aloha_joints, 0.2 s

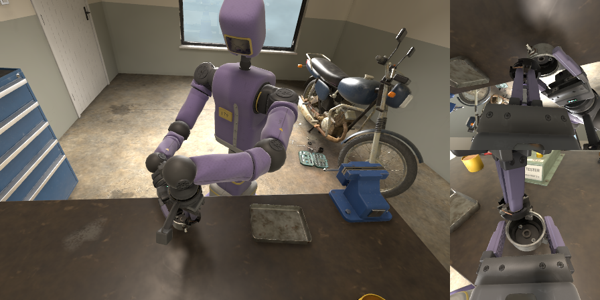R joints 43 2 -36 73 -103 50 -55, 444 125 78, 26 92 -30, 96 -27 0, 59. L joints 86 27 -71 59 -97 107 -135, 441 157 108, -17 -4 -98, 25 -97 0, 6. Torso joints 378. Camera 654 402 573, -63 -47 -62, -64 77 7
[1.507, 0.472, -1.234, 1.027, -1.698, 1.861, -2.350, 0.09, 0.753, 0.042, -0.636, 1.269, -1.791, 0.866, -0.955, 0.87, 0.378]

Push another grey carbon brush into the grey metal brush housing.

[1.500, 0.474, -1.244, 1.027, -1.708, 1.847, -2.408, 0.07, 0.824, -0.055, -0.655, 1.105, -1.725, 0.898, -1.070, 0.72, 0.378]
